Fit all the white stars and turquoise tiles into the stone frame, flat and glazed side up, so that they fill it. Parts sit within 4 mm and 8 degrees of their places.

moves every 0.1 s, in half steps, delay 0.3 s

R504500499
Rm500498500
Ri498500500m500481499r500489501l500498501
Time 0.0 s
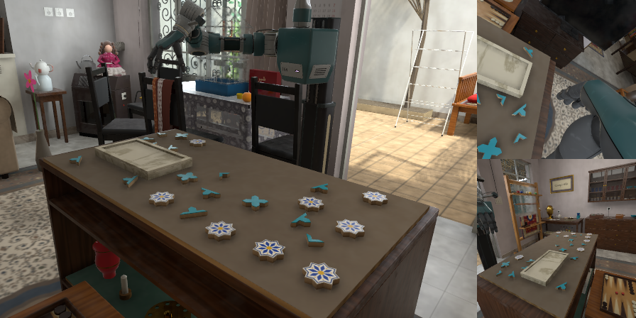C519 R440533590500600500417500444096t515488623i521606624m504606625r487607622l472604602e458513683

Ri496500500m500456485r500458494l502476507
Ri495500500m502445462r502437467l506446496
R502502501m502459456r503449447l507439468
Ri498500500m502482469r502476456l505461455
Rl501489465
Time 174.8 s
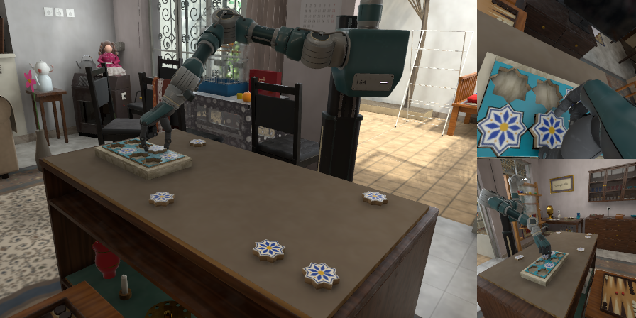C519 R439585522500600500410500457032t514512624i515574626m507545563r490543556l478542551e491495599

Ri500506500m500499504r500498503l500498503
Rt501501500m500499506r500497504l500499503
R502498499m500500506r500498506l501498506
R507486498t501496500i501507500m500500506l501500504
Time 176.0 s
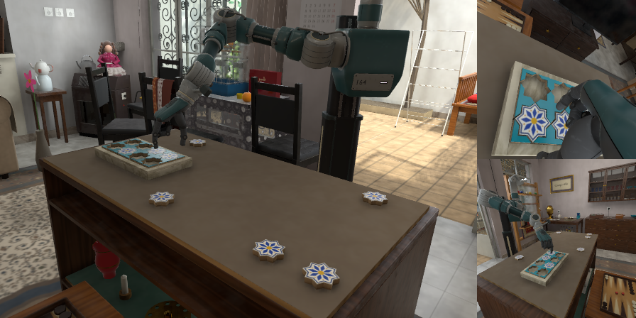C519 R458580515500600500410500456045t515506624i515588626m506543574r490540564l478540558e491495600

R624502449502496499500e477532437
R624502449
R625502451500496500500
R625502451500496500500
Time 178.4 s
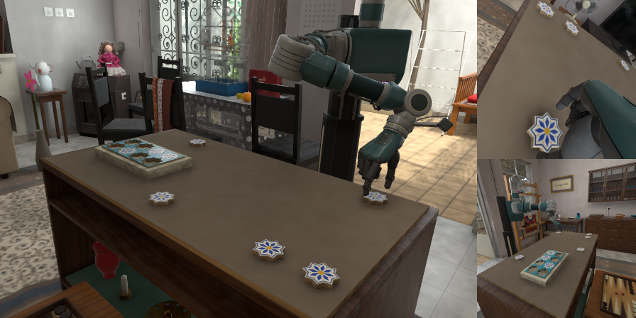C519 R590587459500600500416500445045t515506624i515588626m506543574r490540566l479539560e536512490

R501510504500496500500t500505500i500497500
R500520506
R499524504500496500500t500504500i500496500
R501522502t500504500i500496500
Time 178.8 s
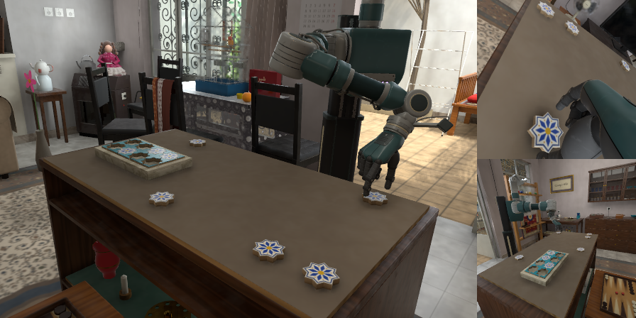C519 R590587459500600500416500445044t515507624i515587626m506543574r490540566l479539560e536512490

R501514502t500504500i500496500
Ri500496500
Rt500503500i500495500
Rt500503500i500495500
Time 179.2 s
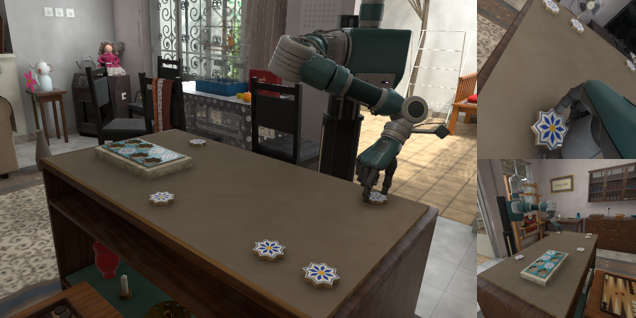C519 R590592460500600500418500443036t515512624i515582626m506543574r490540566l479539560e536514490

Rt500504500i500495500
Rt500501500i500497500
Rt501506499i501493499m500500499r500500499l500500499
Rt501510499i502489498m500500497r500500497l500500497
Rt501512498i502488498l501500497
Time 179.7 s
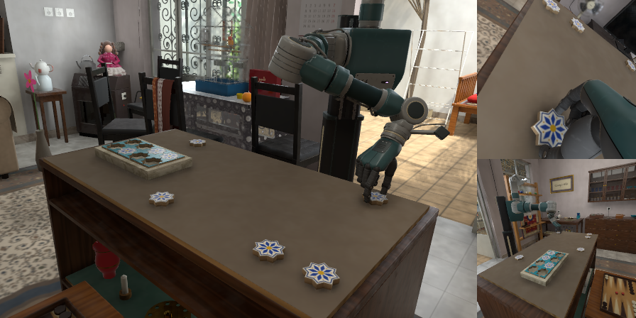C519 R590592460500600500418500443031t515515624i515578626m506543574r490540566l479539560e536515490

Rt500514498i501487498m500500497r500500497
R502496501t501514498m500500497r500500497l501501498
R502480501m500500497l500500498
R497462503m500500497r500500497l500500498
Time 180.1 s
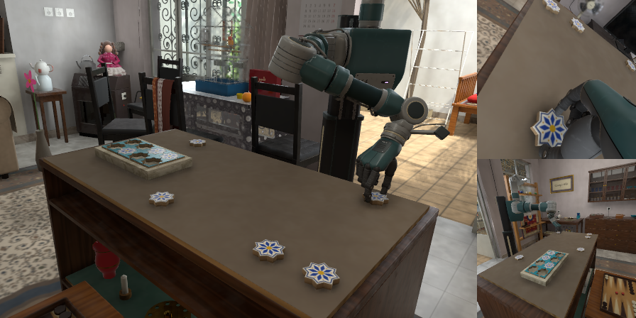C519 R590592460500600500418500443029t515516624i516576625m506543571r490540563l479539557e536515490

R475448514500502500500m500500497r500500497l500500498
R448444526
R415458542500502500500m500500497r500501497l500501498
R390480553500502500500
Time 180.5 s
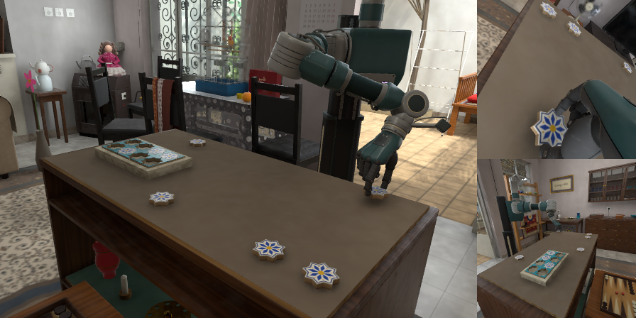C519 R589586460500600500418500443029t515516624i515576625m507544567r490540560l479539554e535512490

R379496556500504500500
R379502556502504501500m500501498r500501499l500501499
R381502557501504502500
R381500557499504502500
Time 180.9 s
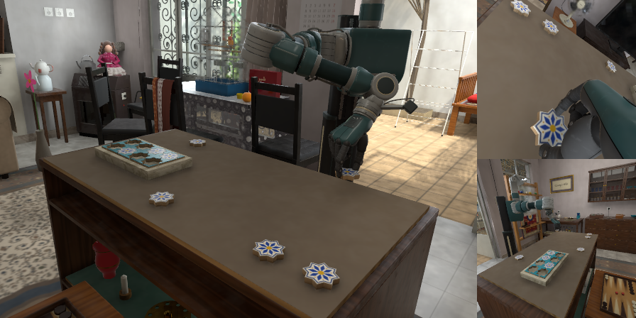C519 R566579470501600500416500445029t515516624i515576625m507544564r490541557l479540552e511507506

R381500557m500501500r499501499
R379502556500504500500
R379502556
R379502556499504502500
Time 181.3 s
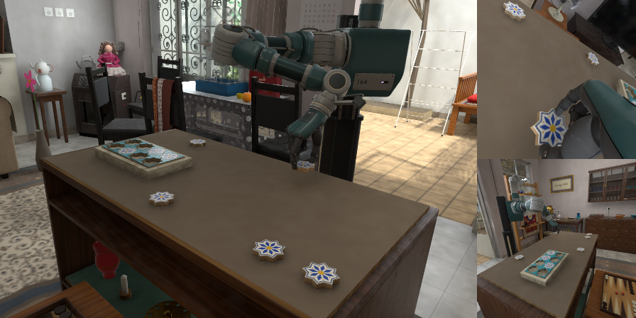C519 R540579482500600500415500447029t515516624i515576625m507545563r490542557l478541551e491509533

R381500557499504502500e489544678
R381500557e507546673
R379502556500504500500e522540657
R377502557e534530637
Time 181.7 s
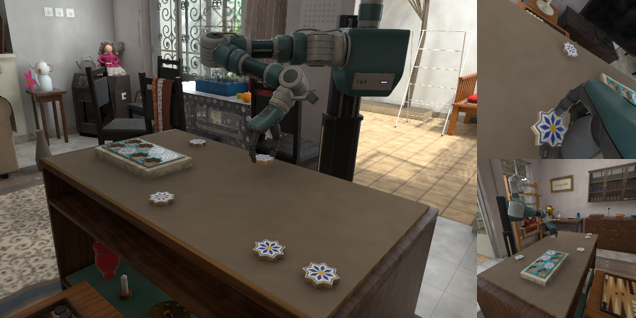C519 R514579494500600500414500449030t515516624i515576625m507545563r490542556l478541551e484516570

R379502556499504502500e538522618
R379500556499504502500e538514597
R379502556e534506575
R379500556499504502500e531502559
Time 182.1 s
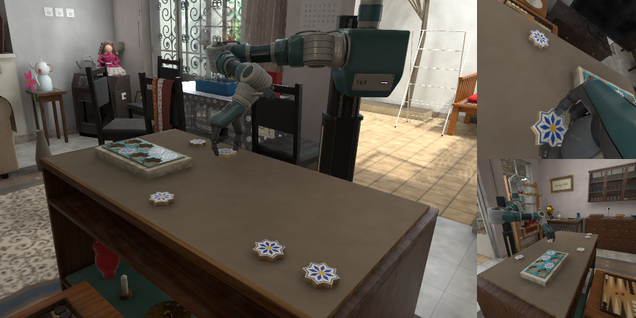C519 R488579506501600500413500451030t515516624i515576625m507545563r490542556l478541551e490523599

R380500554499504502500e524500545
R380500554500504500500e515498525
R380502554500504500500e509496517
R382502553499504502500e504496507
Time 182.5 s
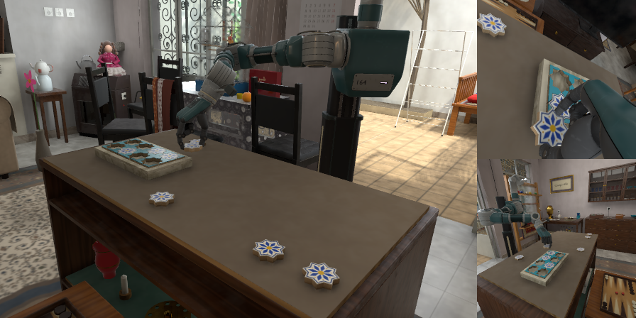C519 R462579518500600500412500453030t515516624i515576625m507545563r490542556l478541551e497524612

R397506547e499500498
R414510537499502502500e493498489
R443516525e491500487
R466518515e495502490
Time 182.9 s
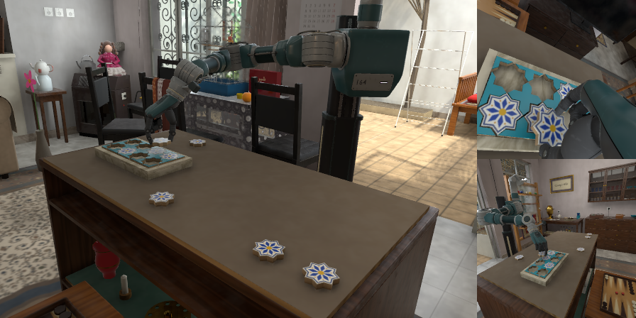C519 R437579529501600500410501455030t515516624i515576625m507545563r490542556l478541551e498523614

R488512507
hold
hold
hold
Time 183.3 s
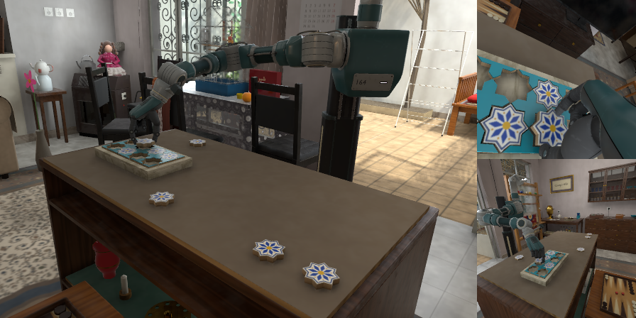C519 R428582533501600500410500456030t515516624i515576625m507545563r490542556l478541551e497523613

hold
hold
R503500497
hold
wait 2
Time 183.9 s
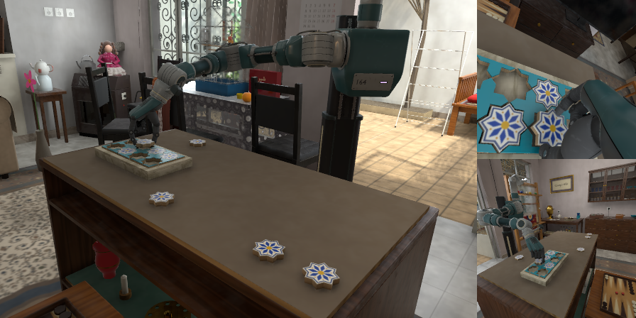C519 R428583533500600500410500456030t515516624i515576625m507545563r490542556l478541551e497523613

R502504499
R501508498500502500500
R500510500
R502508499
hold
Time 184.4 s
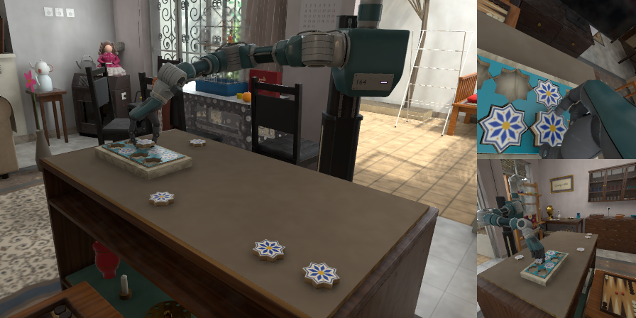C519 R428583533500600500410500456030t515516624i515576625m507545563r490542556l478541551e497523613

R502502499
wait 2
Rt500510499i501491499
R502500501t500503500i500497500
Rt500499500i500501500
Rt500499500i500501500
Rt500498500i500502500
Rt500498500i500502500
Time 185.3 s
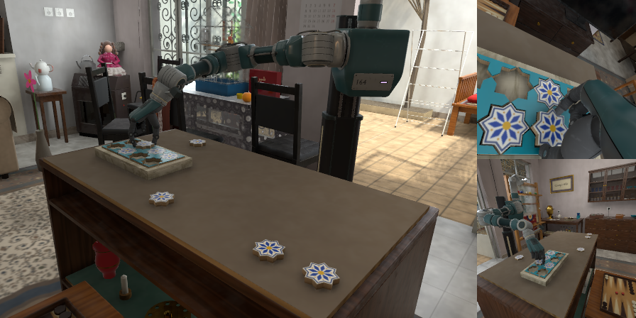C519 R428584533500600500410500457031t515515624i515577626m507545563r490542556l478541551e497524613

Rt500497500i500504500m500499502r500499501l500499501
Rt500498500i500503500m500499505r500497503l500499504
R502498499m500500506r500499506l500499503
R504486495t500494500i500506500m500500506r500499505l501499506
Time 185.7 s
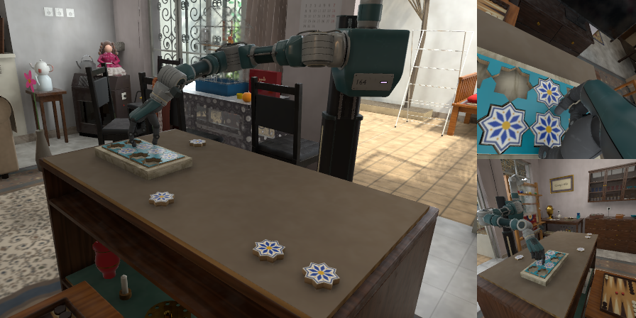C519 R428584533500600500410500457034t515514624i515579626m507545563r490542556l478541551e497524613

R508476488m500500505
R519480458500504500500m500499505r500500502l501499504e485496475
R528492427500508500500r500500502e474500453
R538500399502512501500r500500502e466500432
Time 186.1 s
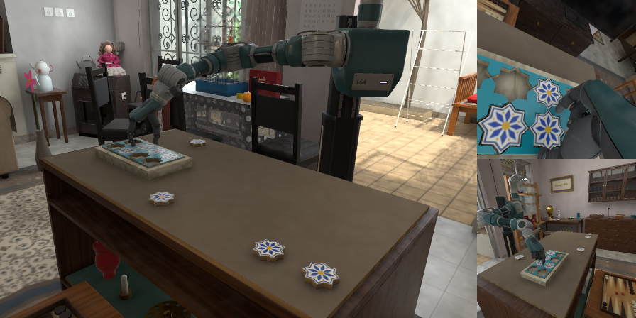C519 R428583533500600500410500457038t515511624i515583626m507545569r490540561l478540555e497523613

R544502386502514501500r500500502e462492416
R546500380500514500500r500500502e462488401
R545500382500514500500e467480394
R545500382500514500500e473476386
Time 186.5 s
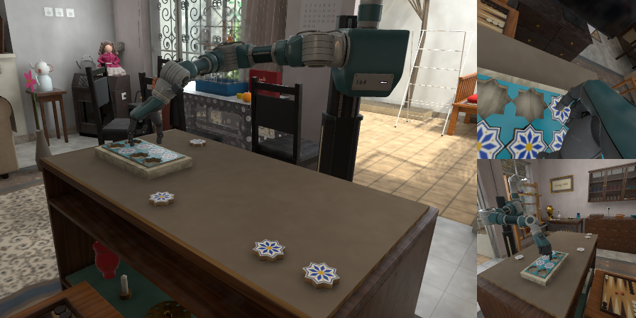C519 R434580516500600500407500463045t515506624i515587626m506544574r490540564l479539559e490522600

R547502383500514500500e481470382
R545498382499514502500e491468374
R547500384501514502500
R545500384500514500500
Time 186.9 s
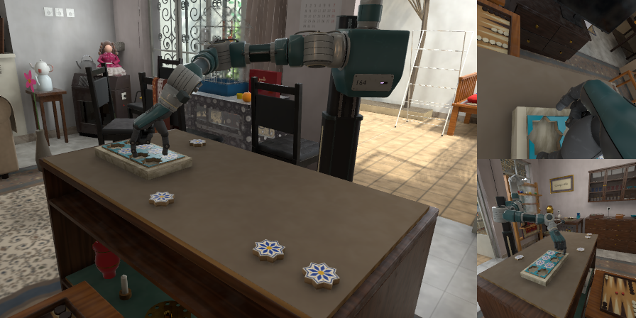C519 R442581494501600500404501471045t515506624i515587626m506544574r490540566l479539559e485519582

R543506390500514500500
R538514407500512500500
R532522428498510499500
R519528458
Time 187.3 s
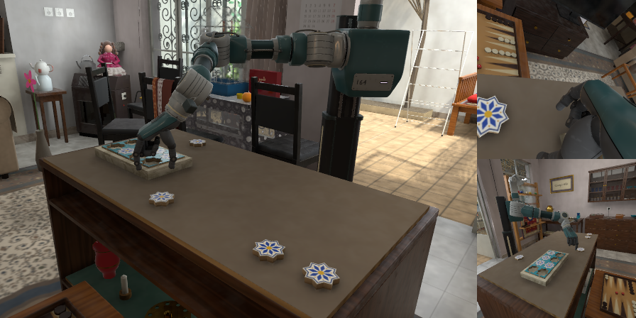C519 R451581469500600501402500482045t515506624i515587626m506544574r490540566l479539559e485512555

R510528480499502502500
R504516495
R502506501
hold
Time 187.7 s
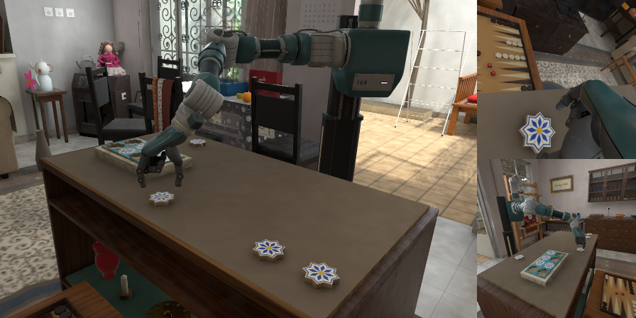C519 R457586452501600500401501489045t515506624i515587626m506544574r490540566l479539559e491512534

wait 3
R501498504
hold
R503498505
hold
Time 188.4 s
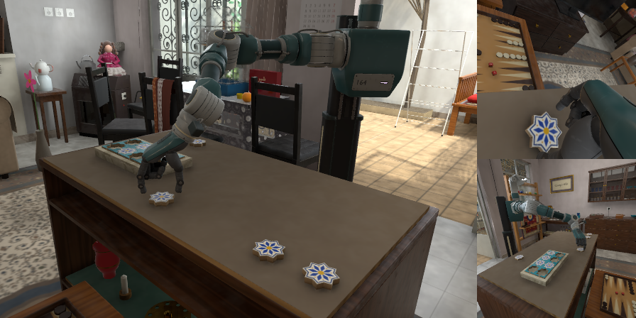C519 R457587451500600500401500489045t515506624i515587626m506544574r490540566l479539559e491512534

hold
hold
R502510499500498500500t500505500i500496500
R505520497
R504522499500498500500i500496500
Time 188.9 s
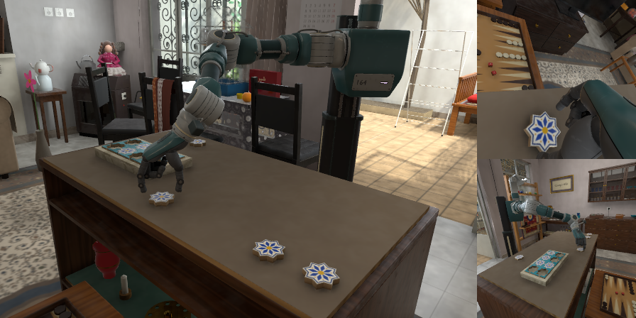C519 R457587452500600500401500489045t515506624i515587626m506544574r490540566l479539559e491512534

R504520501t500504500i500496500
Rt500504500i500495500
R501504502i500495500
Rt500503500i500495500
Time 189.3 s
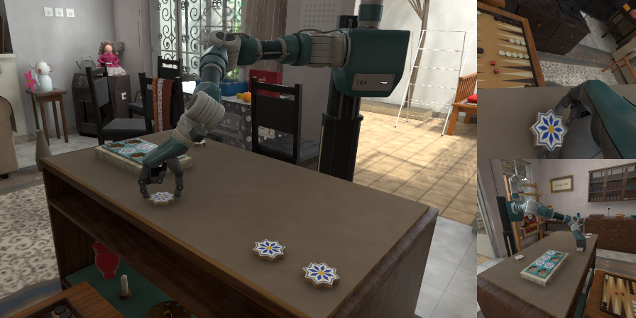C519 R458591451500600501401500488038t515510624i515583626m506544574r490540566l479539559e491513533

Rt500504500i500495500
Ri500499500
Rt501502500i501496500
Rt501507500i501492499m500500498r500501498l500500499
Rt501511499i502487498m500500497r500500497l501500497
Rt500512499m500500497
Rt500514498i501486498m500500497r500500497l501501497
R502496501t501514498m500500497r500500497l501500497
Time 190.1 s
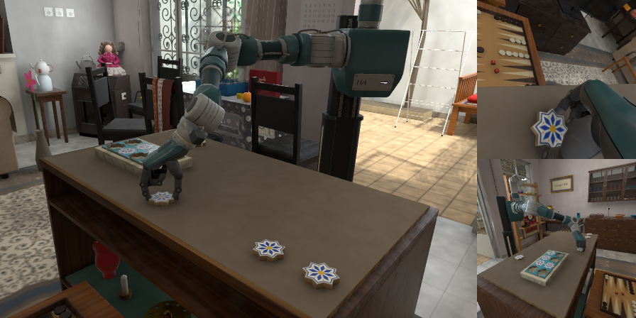C519 R458592451500600501401500488031t515515625i515577626m507544574r490540566l479539559e492513533

R501482502m500500497e497488503
R501464504t501513498m500500497r500500497l500500498e497484512
R492448521498502499500e490482528
R477444543500506500500m500500497r500501497l500501498
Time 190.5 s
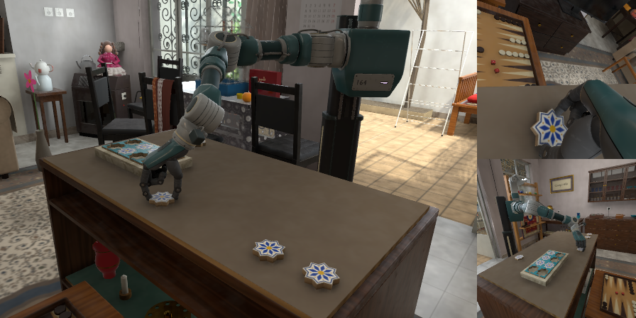C519 R458591451500600501401500488029t515516625i515576626m507544569r490540561l479539555e491513533

R456458572500512500500
R441478593500516500500m500500497l500501498
R434492604500518500500
R433498605500518500500m500501498r500501499l500501499
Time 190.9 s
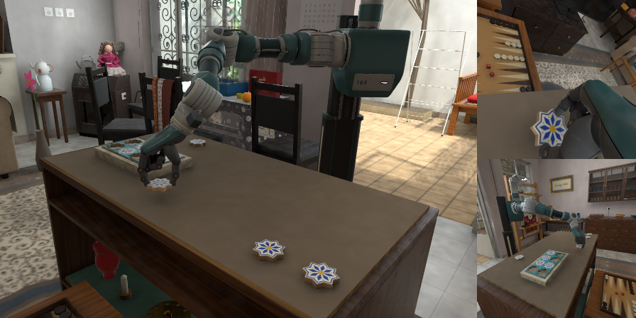C519 R454581457500600500400500490029t515516624i515576626m507544566r490540558l479540553e488510543

R433500607500516500500
R433500607500516500500
R435500608502518501500r499501499
R433500605500518500500e501518561
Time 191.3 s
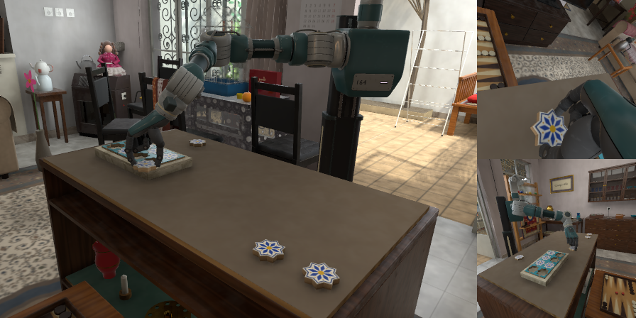C519 R442579476500600500400500502029t515516624i515576626m507544563r490541557l478541551e484513556

R433500605500518500500e503518559
R433502605500518500500e504518549
R433502605501518502500e506516543
R436502602499516502500
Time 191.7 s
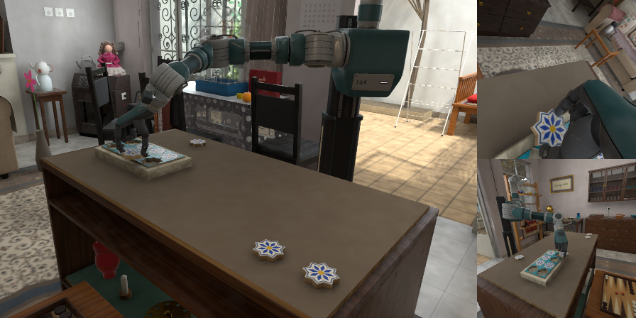C519 R425579501501600500401501516030t515516624i515576626m507545563r490542556l478541551e484517575

R444504590500514500500
R455510574500512500500
R471514550501508502500
R483516528501506502500
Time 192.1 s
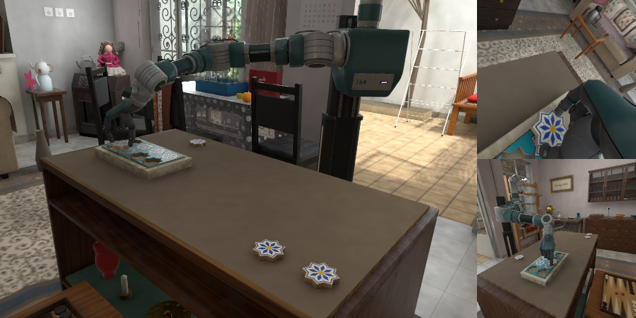C519 R411579523500600500404500528030t515516624i515576626m507545563r490542556l478541551e485520584

R495510511
hold
hold
hold
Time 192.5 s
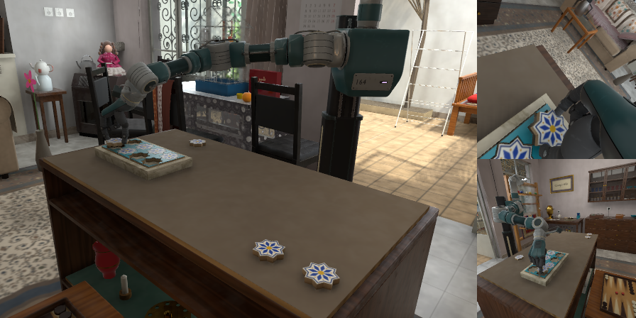C519 R405582532500600500406500533030t515516624i515576626m507545563r490542556l478541551e486520585

hold
hold
R504502499
hold
R502500499
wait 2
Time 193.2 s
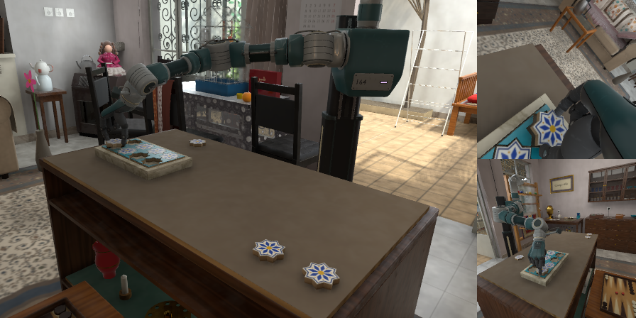C519 R405583532500600500406500534030t515516624i515576626m507545563r490542556l478541551e486520585

R502504501500498500500
R502506499
R502506499
R502506501
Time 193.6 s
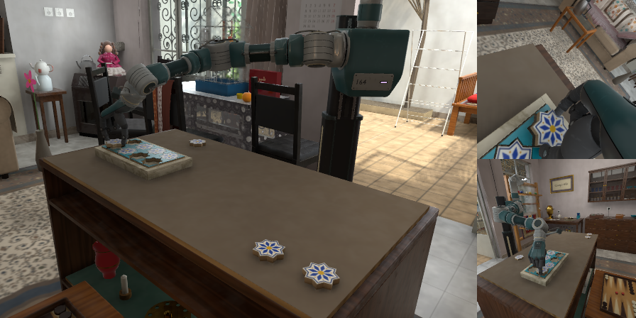C519 R405582532500600500406500534030t515516624i515576626m507545563r490542556l478541551e486520585

hold
R502502501
hold
hold
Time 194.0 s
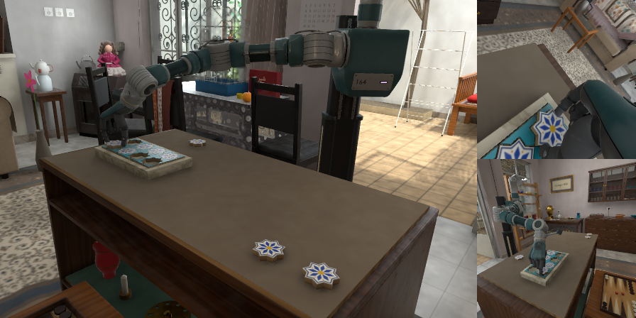C519 R405584532500600500406500533030t515516624i515576626m507545563r490542556l478541551e485520585

Rt500510499i502490499r500501500
R503498503t500503500i501497500
Rt500499500i500501500r500499500
Rt500499500i499501500r500499500
Rt500498500i499502500
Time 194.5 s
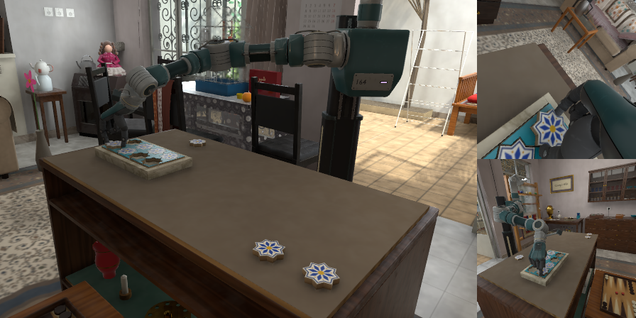C519 R405584532500600500406500533030t515516624i515576626m507545563r490542556l478541551e485520585

Rt500498500i500502500
Rt500497500i500505500m500499503r500499502l500499501
Rt500498500i500504500m500499506r500499504l500499503
R502498501t500499500l501497504
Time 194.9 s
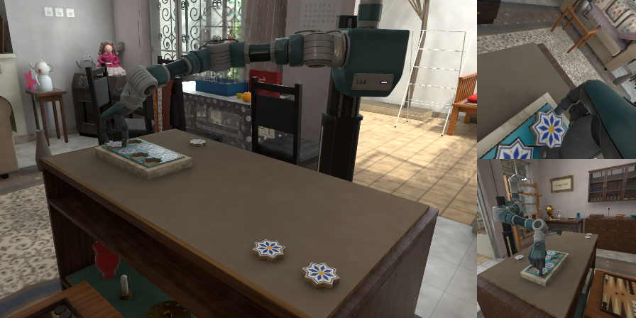C519 R405584532500600500406500533032t515514625i514578626m507545563r490542556l478541551e486520585

R502488501m500500506r500500506l501499505
R502478501m500500506e502508501
R504468501i500499500r500500504l500500503e501506502
R504464499
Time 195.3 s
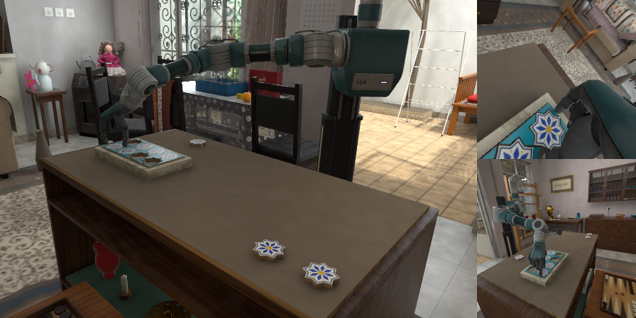C519 R405583532500600500406500533037t515511625i514582626m507544568r490540560l479539555e486519585

R504476501m500500501r500500502l500500502
Rt500501500
hold
hold
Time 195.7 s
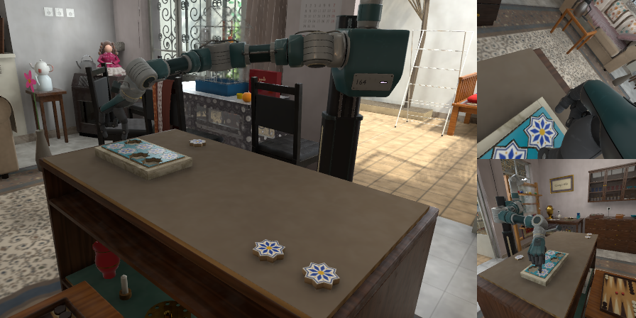C519 R405577532500600500405500533036t515511625i514582626m507544574r490540565l478539558e486520586

B503503500
B512511499
B524522499
B533530498
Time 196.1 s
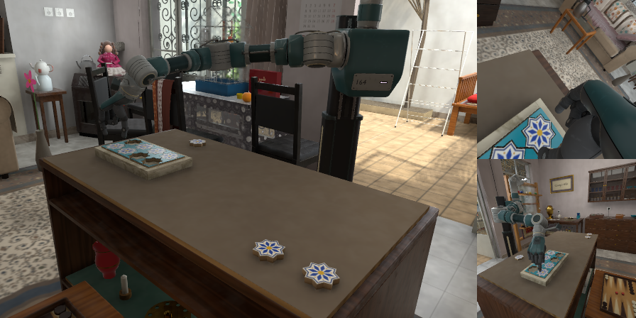C519 R405577532500600500406500533036t515512625i514581626m507543574r490540566l478539559e486520586

B536533499
B531529499
B520519499
hold
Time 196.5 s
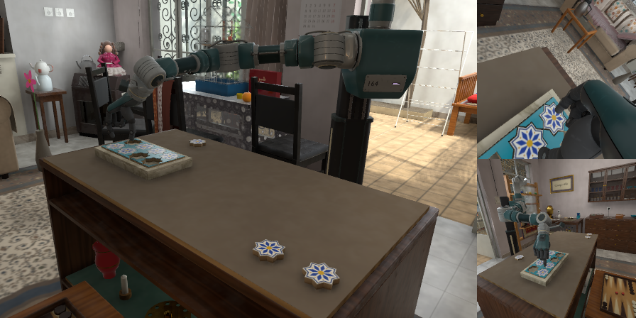C519 R417576521500600500406500533036t515512625i514581626m507544574r490540566l478539559e498520575

hold
hold
hold
hold
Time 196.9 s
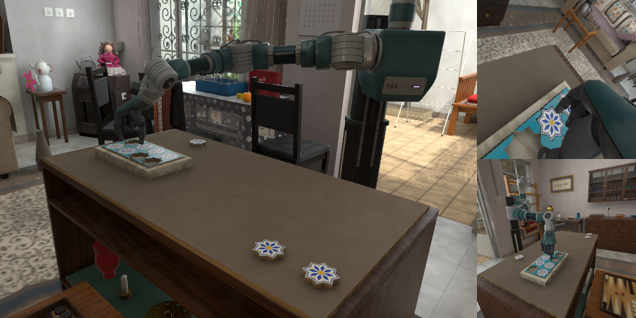C519 R421577516500600500406500533036t515512625i514581626m507544574r490540566l478539559e503520570

hold
hold
hold
hold
